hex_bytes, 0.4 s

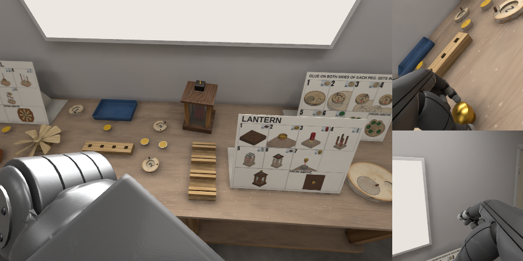R 454 -40 146, -31 62 72, 73 -33 60, 81, tips 13 -10 103, 18 89 104, 3 89 105, -11 90 102, -24 88 86. L -427 678 307, 0 100 0, -28 0 -96, 22, tips 13 -15 105, 13 -63 106, 5 -36 63, -8 -33 55, -18 -33 50. Base. Head 39 51. Camera 706, 0 78 63, 100 0 0

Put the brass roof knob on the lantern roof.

800800800800800800000800800800800800800800800800800800800800800800800800800800800800D9A8027E2801802846801800800800800800800800800800800800800800800
